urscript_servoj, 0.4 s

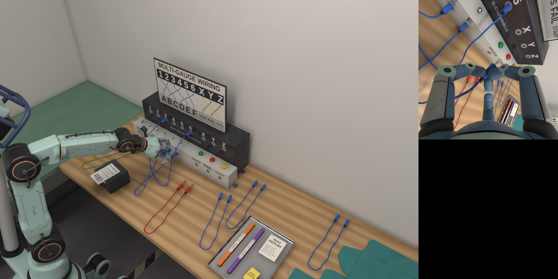R joints 16 -11 107 15 25 46, 549 -116 185, 72 -13 -68, 19 -91 37, 8, tips 0 -14 132, 7 5 129, -11 7 133. Torso joints 19. Base. Camera -168 -976 1186, 58 50 -65, 64 -77 -3
servoj([0.2724, -0.2007, 1.8625, 0.2545, 0.4365, 0.7956])
rq_move(241)
set_thumb([0.000, -0.014, 0.132])
set_index([0.007, 0.005, 0.129])
set_middle([-0.011, 0.007, 0.133])
set_torso([0.019])
set_base([0.000, 0.000, 0.0000])

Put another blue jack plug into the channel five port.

servoj([0.1491, -0.2688, 1.8304, 0.2817, 0.4600, 0.7400])
rq_move(255)
set_thumb([0.000, -0.004, 0.125])
set_index([0.005, 0.004, 0.130])
set_middle([0.000, -0.005, 0.121])
